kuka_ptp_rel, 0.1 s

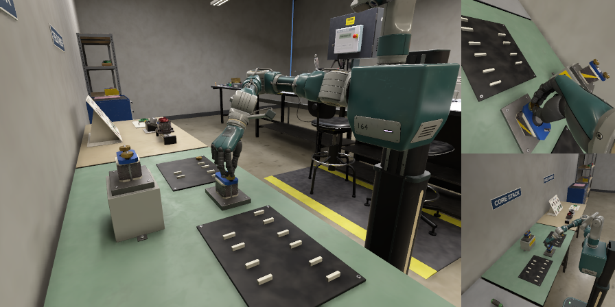R joints 107 76 -116 129 68 -47 32, 451 -191 96, 2 1 -100, 87 49 2, 4, tips 11 36 124, 23 52 123, 6 57 124, -10 40 66, -21 40 59. Torso joints 685. Base. Camera 781 460 390, -43 -85 -31, -89 46 -3

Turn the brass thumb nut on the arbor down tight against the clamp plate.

PTP_REL {A1 -1.36, A2 -1.61, A3 1.28, A4 1.91, A5 -5.39, A6 -6.23, A7 12.86}
GRIP(8.6)
SET_index({index_x 0.2, index_y 1.4, index_z 0.9})
SET_middle({middle_x 0.1, middle_y 1.1, middle_z -0.1})
SET_base({forward 0.2, left 0.1, turn_left 0.04})
